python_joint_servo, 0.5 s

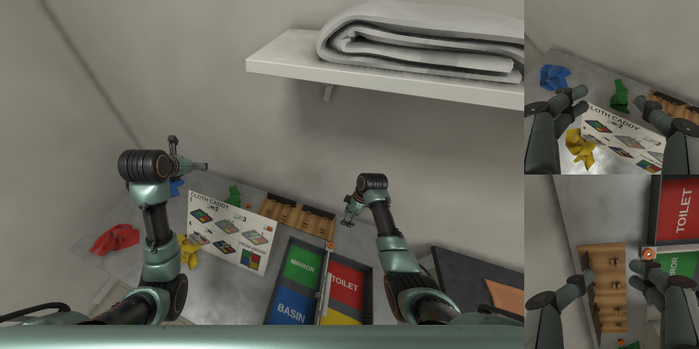R joints 16 20 84 20 -100 -159, 497 -374 1002, 0 0 -100, -92 40 0, 43, tips 0 -31 145, 12 30 146, -12 30 147. L joints 16 1 132 1 -104 90, 543 232 1273, 69 0 -72, 0 -100 0, 59, tips 0 39 146, 12 -38 147, -12 -38 147. Torso joints 941. Base. Head 0 49. Camera 130 -8 1700, 66 0 -75, 0 -100 -1
right.servo_j([0.276, 0.352, 1.473, 0.343, -1.753, -2.766])
right.gripper.move(0.043)
right.move_thumb(0.000, -0.031, 0.145)
right.move_index(0.012, 0.030, 0.146)
right.move_middle(-0.012, 0.030, 0.147)
left.servo_j([0.278, 0.009, 2.302, 0.009, -1.813, 1.576])
left.gripper.move(0.059)
left.move_thumb(0.000, 0.039, 0.146)
left.move_index(0.012, -0.038, 0.147)
left.move_middle(-0.012, -0.038, 0.147)
torso.move(0.941)
base.move(0.000, 0.000, 0.000)
head.move(0.000, 0.849)

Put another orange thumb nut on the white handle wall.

right.servo_j([0.278, 0.349, 1.472, 0.340, -1.753, -2.767])
left.servo_j([0.279, 0.013, 2.300, 0.013, -1.812, 1.579])
left.gripper.move(0.060)
left.move_thumb(0.000, 0.038, 0.146)
base.move(0.035, 0.091, 0.000)
